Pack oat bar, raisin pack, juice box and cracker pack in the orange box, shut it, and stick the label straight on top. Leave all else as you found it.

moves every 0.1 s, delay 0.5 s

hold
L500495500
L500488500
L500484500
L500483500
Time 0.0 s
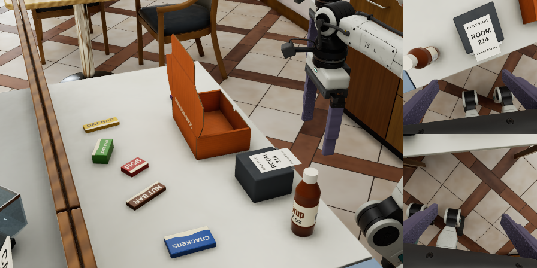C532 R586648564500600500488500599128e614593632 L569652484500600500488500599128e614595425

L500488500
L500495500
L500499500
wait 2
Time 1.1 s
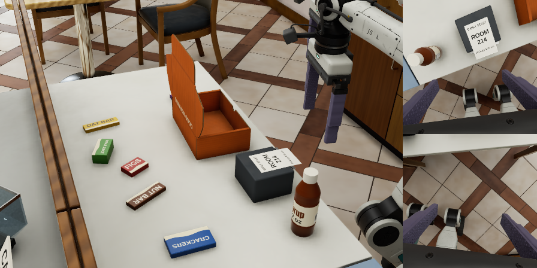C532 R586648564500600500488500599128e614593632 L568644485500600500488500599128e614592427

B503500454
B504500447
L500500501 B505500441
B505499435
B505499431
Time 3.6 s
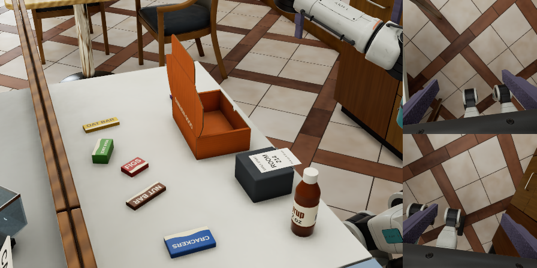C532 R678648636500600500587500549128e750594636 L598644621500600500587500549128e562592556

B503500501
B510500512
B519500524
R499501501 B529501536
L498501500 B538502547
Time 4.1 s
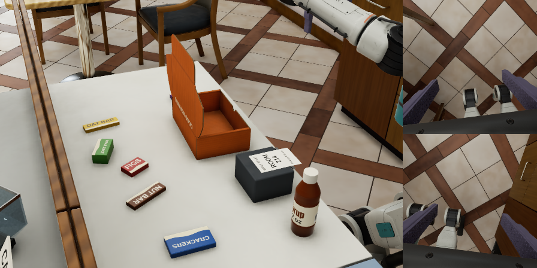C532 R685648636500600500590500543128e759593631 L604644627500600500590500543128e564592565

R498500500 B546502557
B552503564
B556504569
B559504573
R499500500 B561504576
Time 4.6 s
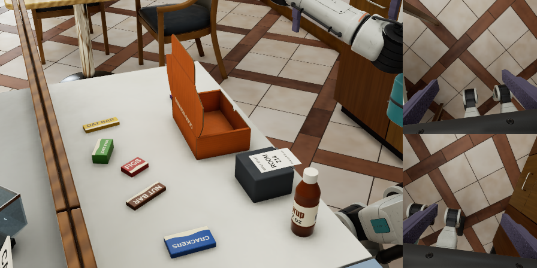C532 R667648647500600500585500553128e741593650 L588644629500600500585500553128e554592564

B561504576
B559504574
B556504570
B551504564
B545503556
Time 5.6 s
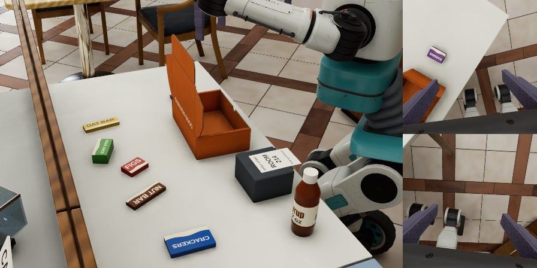C532 R563648672500600500545500589128e630593711 L505644615500600500545500589128e512592543

hold
hold
L499500500
hold
hold
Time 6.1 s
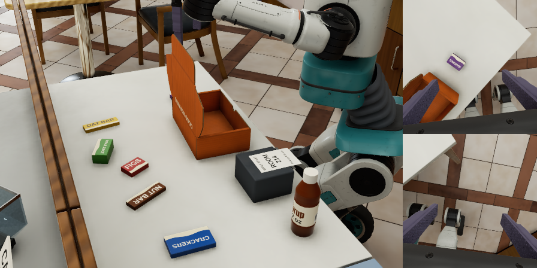C532 R551648671500600500539500592128e610593716 L496644611500600500539500592128e507592538

hold
R496502495500498500460 L492500499500502500460
R490504489500496501460 L483500497501505500460
R482507479500494502460 L469501494502509501460
R475510470500491503500 L458501491502513502460
R470513465500489503500 L457504483502515502461
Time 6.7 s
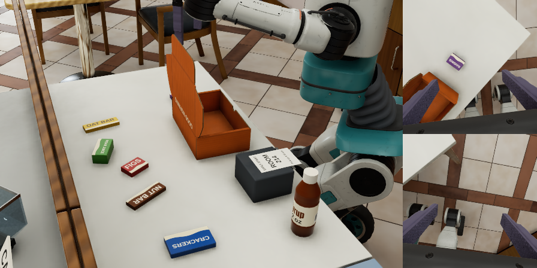C532 R551648671500600500539500592128e610593716 L497644611500600500539500592128e507592538

R468514463500488504460e463499481 L462507475502516502500
R468513461499488504474e464500479 L469510465503516502500
R468513462499488504500e465502477 L476513457503516502500
R468513462500488504500e466503475 L479515454502516502500
R468513462500488504500e468504473 L481515453502516502500
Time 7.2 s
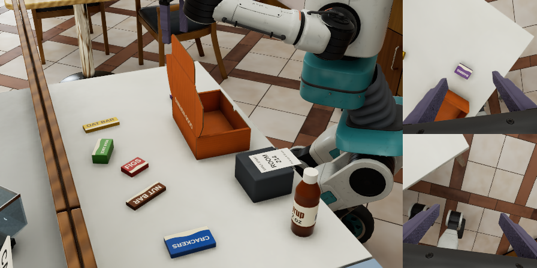C532 R542652660497600500528501596099e596593710 L482644608499600502554498584083e506594536

R468513462500488504500 L481516453502516502500
R468513462500488504500 L481515452502516502500e509510464
R468513462499488504500 L482515452502516501500e509508469
R468513462499488504500 L481515453503516501500e510508472
R468514462500488504500 L481516453502516502500
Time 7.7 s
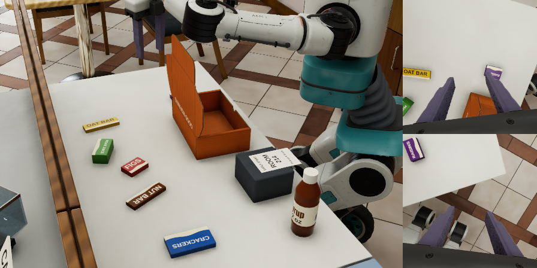C532 R524660639491600499506501600063e576594697 L466651586497600508577497564062e506601516

R468514462500489505500 L481516452502516502500
R469513463499489505500 L481515452502517502500
R470515466499489504500 L481515452502517502500
R477522475500492503500 L482515453502516502500
R485527485500495502500 L482516454502515502500
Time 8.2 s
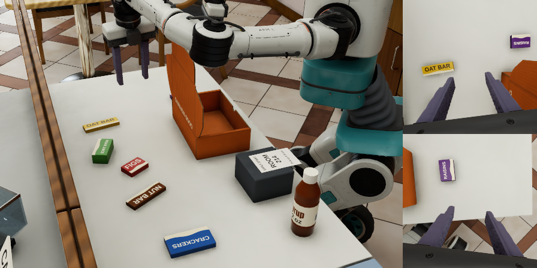C532 R507667618486599496482502598063e561599678 L456660560498599514592496538062e511606499

R491524493 L484518459502514502500
R496518498 L487521467501512502500e498505503
R499509500 L492523483500507501500e499505504
L497522496e500506502
L499514501
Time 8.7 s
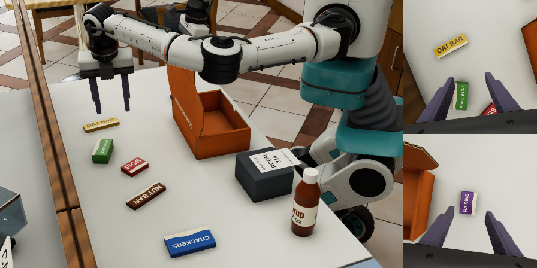C532 R492677601482598493465500593063e554607661 L445668534500598519600498508062e514611493

R500500501 L500504501
L500500501500500501500
hold
hold
R500503500 L500504500
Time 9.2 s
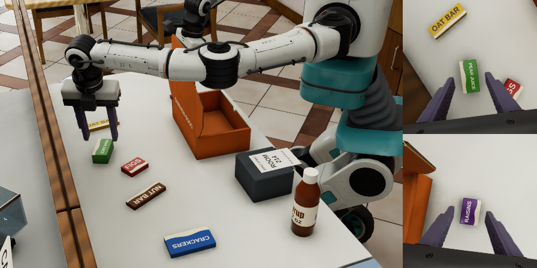C532 R490683600481598492463500593063e553610660 L441680522502598521600499494062e513614495

R499507500 L500509501
R498513500 L500516502500501500500
R499516499 L500521503
R499513499 L500518502
R499509500 L500512501
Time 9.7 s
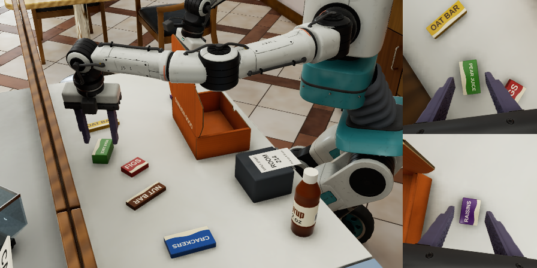C532 R490684600481598492464500593063e553610661 L441681523501598521600500494062e514615494

L500505501
hold
hold
R500500500500500501475 L500500499500500499474
hold
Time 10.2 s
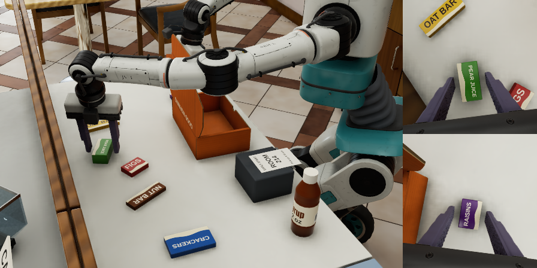C532 R490690600481598492464500593063e553613660 L441689524501598521600500493062e513618495

hold
hold
hold
hold
hold
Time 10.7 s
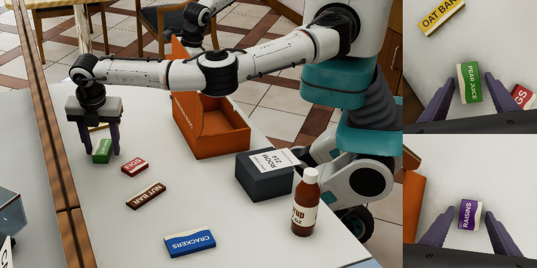C532 R490691600480598492463500593063e553614660 L441690524502598521600499493062e513618496

hold
R500494500500500500496 L500495500
R500487500 L500489500
R503479503 L501481501
R508475507 L504475502
R518477517 L514475508
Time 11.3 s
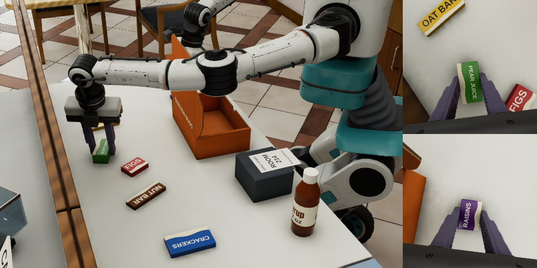C532 R490691600480598492464500593040e553614660 L441690524502598521600499493039e513618496

R529483526 L525479514
R535487532500500499500 L533482518
R538488535 L537484519e518493475
R539489535 L531488516
R539489535 L521492512
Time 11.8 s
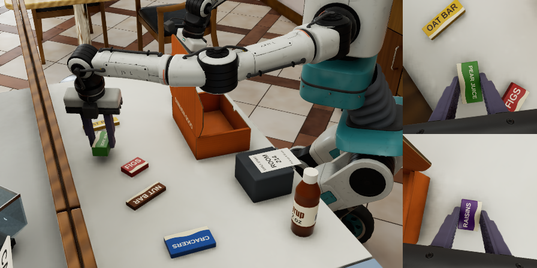C532 R494680604480598493464500593040e555607666 L444680525502598520600499493039e515615492

R539490536 L511497506
R539490536
R539490536
R538490535e541494532
R537490534e543493528
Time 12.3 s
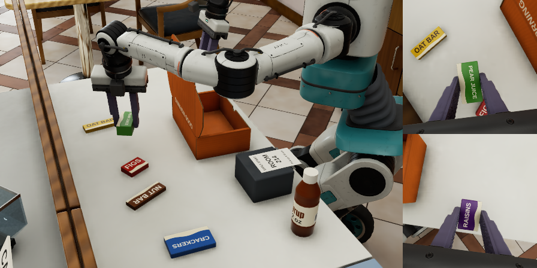C532 R514674622480598492464500593040e568602690 L460672534501598520600500493039e522612481

R534491531
R526493524
R516496515
R507498507
hold
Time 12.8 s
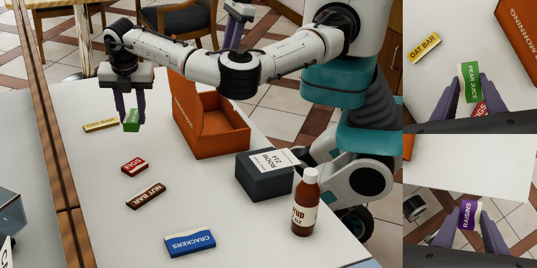C532 R535668641480598492464500593040e590599709 L461672534502598521600499493039e523613481

hold
hold
hold
B501500507
B503500519
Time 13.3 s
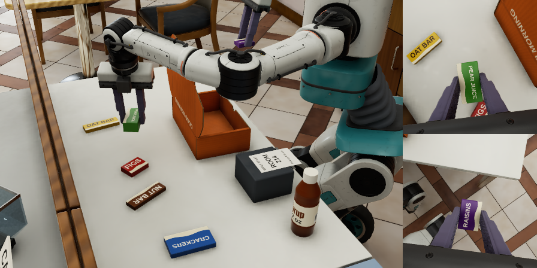C532 R543666648480598492464500593040e601599714 L461672534502598521600499493039e523613481

B505500533
L500500499 B507500546
R500500499 B509501556
L500500499 B511501564
L500500499 B512501569
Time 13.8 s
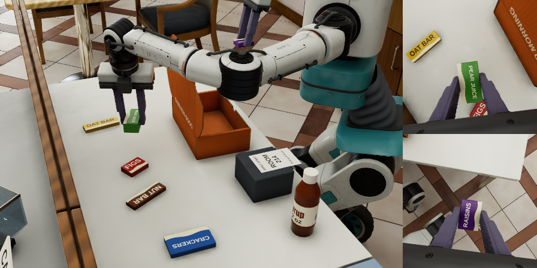C532 R541666647481598492461500592040e597599714 L461672531502598520600499496039e525613479

B512500573
L501499500 B512501573
B512501570
B511501565
B509500558
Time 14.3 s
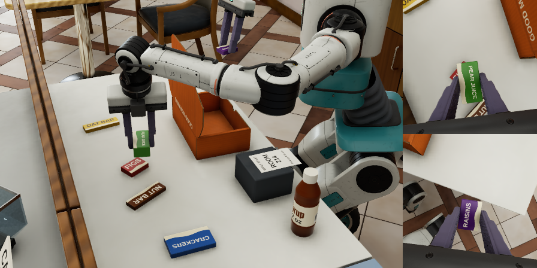C532 R522666627484598488440500580040e563599707 L473672495496598520598499520039e545613463

B508500548
B506500536
L499500501 B504500524
L499499501 B501500511
R500500501 L499499501 B496500511
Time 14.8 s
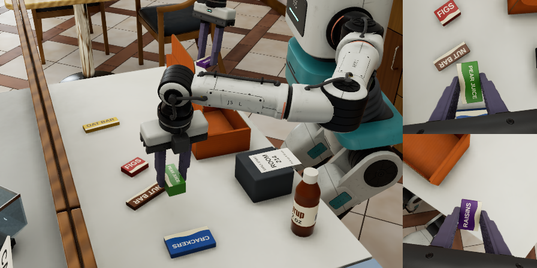C532 R509666606487598484423500564040e527599691 L492672466492598519591499542039e572613450

B487500525
B480500541
L502499498500500501500 B478499547
L501499499 B482499540
B489500522
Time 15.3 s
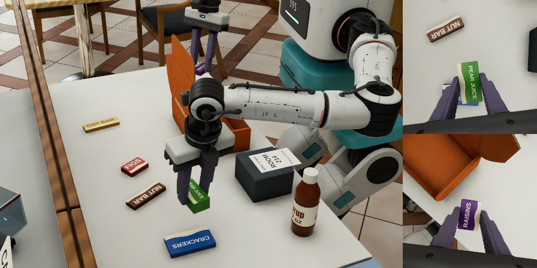C532 R506666597488598483418500557040e517599684 L501672457490598518587499550039e582613447

L498500501
hold
L499500501
hold
hold
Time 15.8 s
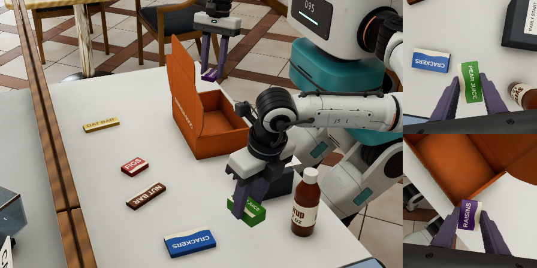C532 R514666586490598482411500545040e513599673 L529672446487598517579500561039e612613448

R500500499
R500500494500503500500
R500501488500506500500
R500502477500510500500
R501503467500515500500
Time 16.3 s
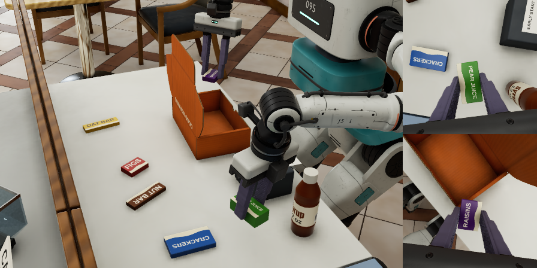C532 R514666586491598481411500545040e513599674 L528672446487598517579500561039e611613448

R501503461500518500500
R500503460499518500500
R500503460499518500500
R501503459499519501500e499493450
R501503459499519501500
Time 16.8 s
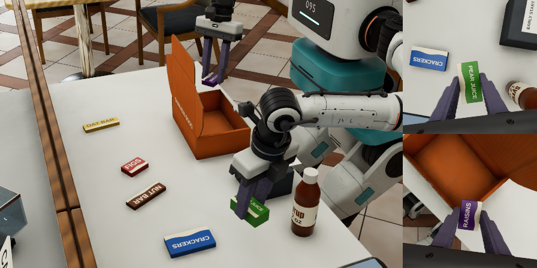C532 R514667574487598484421500562040e509597661 L528672446487598516579500561039e611613448

R500503460499518500500
R501503462499518500500
R501503464499517500500
R501502473499512501500
R500501484499507501500
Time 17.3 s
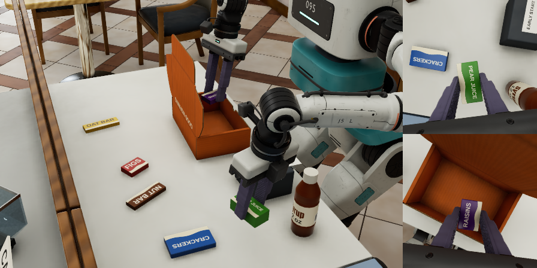C532 R514668554482598489445499583040e506595634 L528672446487598516579500561039e611613448

R500500493499503500500
hold
R500500500500500500500
hold
R500501500
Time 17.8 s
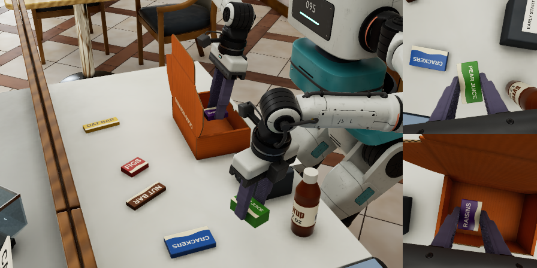C532 R514670537480598493469500595040e510596615 L528672446487598516579500561039e611613448

R500506500
R500513500
R500525501
R499534501
R500534501501500500500
R500529500
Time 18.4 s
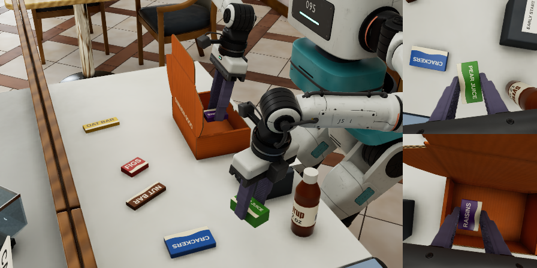C532 R514671537480598493469500595040e510596614 L528672446487598517579500561039e611613448

R500520500
R500512500499500500510
R500504500499500500508
R500501500
hold
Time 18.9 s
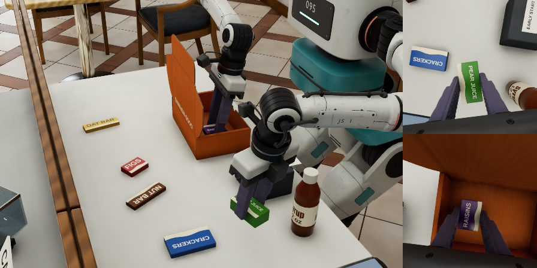C532 R514685537480598495469499595040e510604612 L528672446487598517579500561039e611613448

hold
hold
hold
hold
R500493500 L500497507500497500500
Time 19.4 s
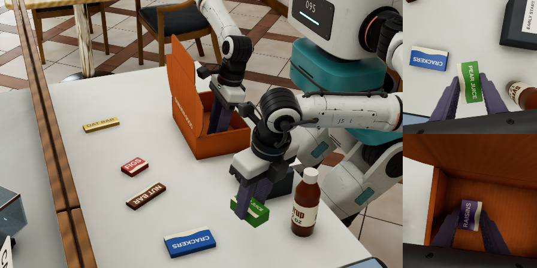C532 R514690537480598494469500595049e509606612 L528672446487598517579500561039e611613448

R500485500 L499494516500494500500
R500473501 L498489528500490500500
R499464503 L498486538500485500500
R497465510 L498484544500482500500
R494472520500500500505 L497484547501481500500
R490483533500499501500 L495489549501481500500
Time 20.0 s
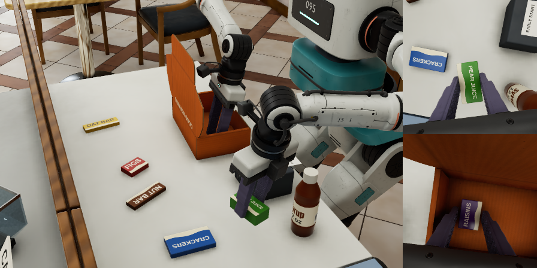C532 R514687537480598494469500595048e509605613 L528671450487598516576500565039e611613448

R488492542500498502500 L493494549501482500500e485495502
R486498548500498502500 L491499549501482500500e477494504
R485499550499499502500 L490503548500481499500e472496505
R485500551499499502500 L489504549501481499500e466498508
R486500551500499502500 L489504549501481500500e463497511
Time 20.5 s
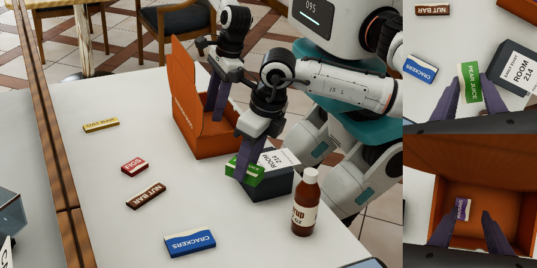C532 R511671548479597493468500595048e508596623 L526664476481598510549500587039e611611448

R486500551500498502500 L490505549501481500500e460497515
R485500551 L490504549501481500500e458495519
R485500551500499502500 L490504549500481500500
R485500549500498502500 L489504548500481500500
R481500543500498502500e524506543 L490504547501481500500
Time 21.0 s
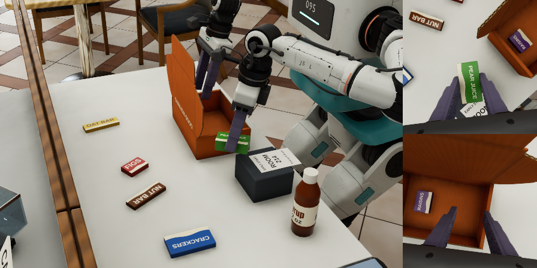C532 R503670576475596490465501594053e507595653 L521665503480598503515500599039e594609452

R474500534500499502500 L491504543501483500500
R463499515500499502500 L493503532501487501500
R453500497500499502500 L495502520500492501500
R448500488500499502500 L498501508500496500500
R448500487499498502500 L500500502501499500500
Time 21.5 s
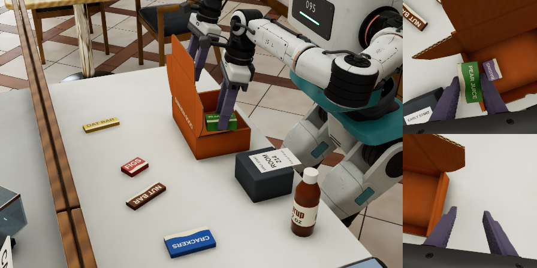C532 R495670600472595488462501593053e519600683 L516668527480598496483500599039e570607467

R450499486499498503500e487498478
R452499483499499503500 L500499500
R456499477499499503500
R462500470499498503500
R469500463499498503500
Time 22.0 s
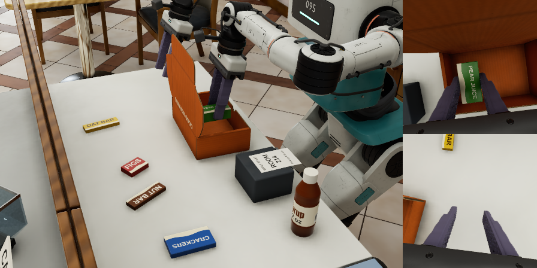C532 R471670601470594486460501591053e517602681 L514669537480598493469500595039e561607475

R474499456499499503500
R479500451499499503500
R482501449498499503500
R484505452498499503500
R486510458499498503500
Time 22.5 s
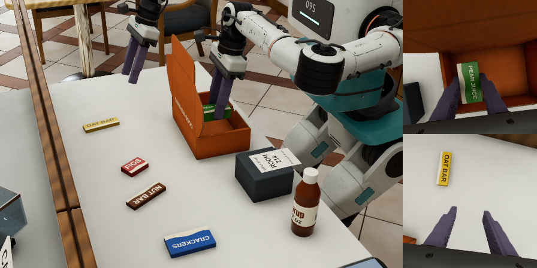C532 R447670586467593484456500590053e509602663 L514669537480598494469500595039e562607475

R490523472
R493532486
R495529495
R497519497
R499509498
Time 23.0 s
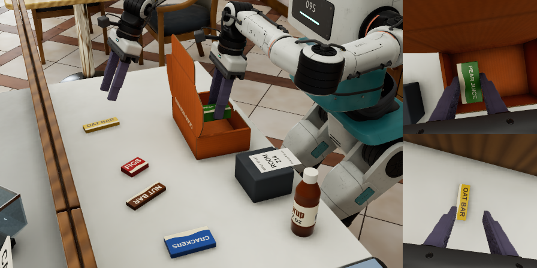C532 R437672564463591482454499589053e504606638 L514669537480598494469500595039e562607475

hold
hold
R500506499499500500500 L500511500
R498511498 L500522500
R497514498 L500531499499500500500
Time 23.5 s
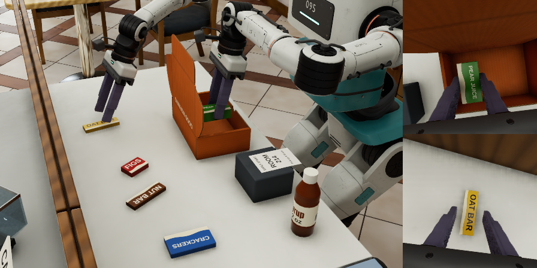C532 R435685560463591481454499589053e504612632 L514669537480598494470500595039e562607475

R498512498500500501474 L500533499
R499507499 L501526500
L500516500500500500508e500505500
R500500500 L500507500
hold
